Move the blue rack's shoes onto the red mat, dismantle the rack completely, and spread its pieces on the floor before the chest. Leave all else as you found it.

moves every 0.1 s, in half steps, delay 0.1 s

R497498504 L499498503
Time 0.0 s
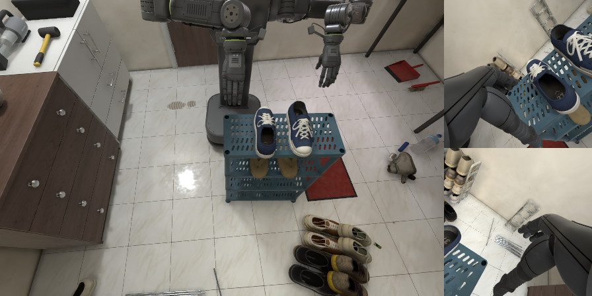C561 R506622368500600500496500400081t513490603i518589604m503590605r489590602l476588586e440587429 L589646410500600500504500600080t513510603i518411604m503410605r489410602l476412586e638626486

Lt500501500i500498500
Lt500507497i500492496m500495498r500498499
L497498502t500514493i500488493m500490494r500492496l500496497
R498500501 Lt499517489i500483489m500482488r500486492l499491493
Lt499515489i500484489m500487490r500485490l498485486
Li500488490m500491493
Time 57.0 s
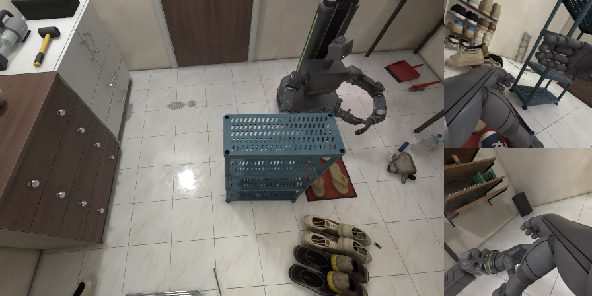C561 R720789472591528531535489407081t512484600i518596601m503596602r490596599l476594582e600801475 L728810466405528513517513598080t512516600i517405601m504404602r489404599l476407582e793810552

R514502524530516463500 L566448569527510540500e489510561
R513502523526516465500 L560452563525510536500e477530552
R509502516519512476500 L543468545519508526500e476532534
Le485520515
R502500503503502494500 L508494509
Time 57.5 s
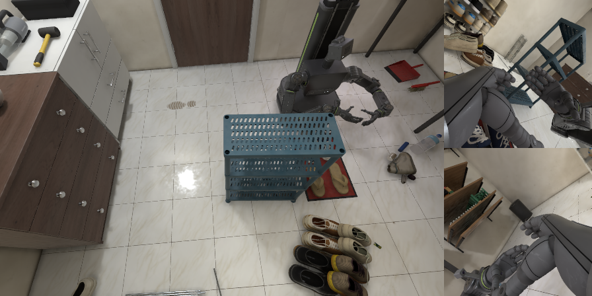C561 R723789476597503524524499403081t512484600i518596601m503596602r490596599l476594582e608823486 L739800478402503520520501598080t512516600i517405601m504404602r489404599l476407582e791812565

hold
hold
R498498501500500500500
hold
Lt500499501i501501502m500501501r500506502
Lt500497502i502504503m501503502r500531500l501518508
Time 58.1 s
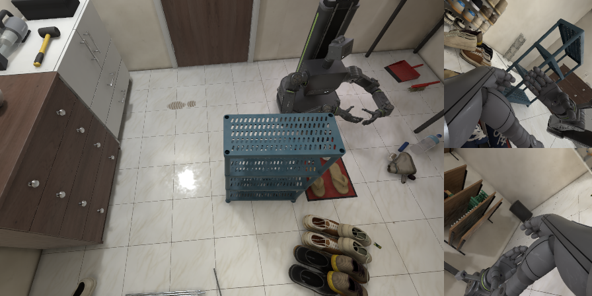C561 R723789476597500523523500403081t512484600i518596601m503596602r490596599l476594582e609825488 L740800479402500522522500598080t512516600i517405601m504404602r489404599l476407582e790813566

Lt500494503i502506503m501505503r501557480l504547502
Lm501505503r502554459l506559479
Lr500532460l505542462
Li501499500r500508474l502516467
Ll500502483
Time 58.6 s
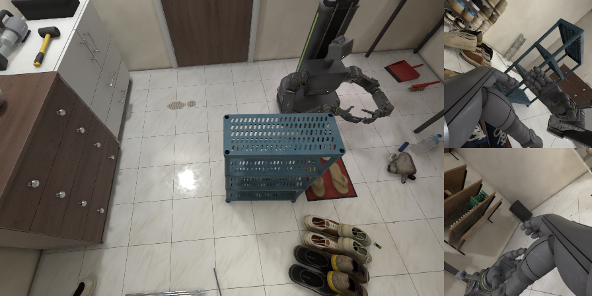C561 R723789476597500523523500403081t512484600i518596601m503596602r490596599l476594582e609824488 L740800479402500522522500598080t512511603i519414605m505410605r490466566l482466568e790813566

Lr500500496l501500497
Lr501500498l501500498
hold
hold
Rt500501501i500498501r500495501 Lr500500499l500500499
Rt500503502i501496502m501498501r500473502l501487506
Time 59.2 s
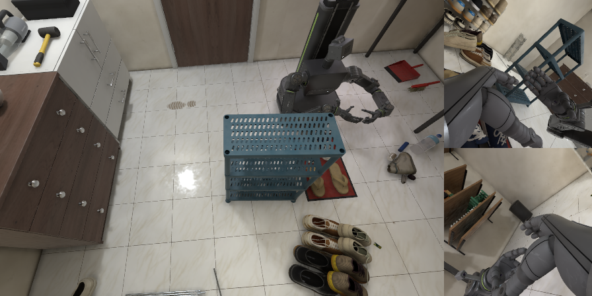C561 R723789476597500523523500403081t512484600i518596601m503596602r490596599l476594582e609824488 L740800479402500522522500598080t512510603i520411604m505410606r492466556l482467551e790813566

Rt500505503i502495503m502496502r501445484l504459505
Rt500506503i502495503m502495503r502444462l506442485
Rt500504502m501496502r502465456l505453464
Rl502478465
Rl501497479
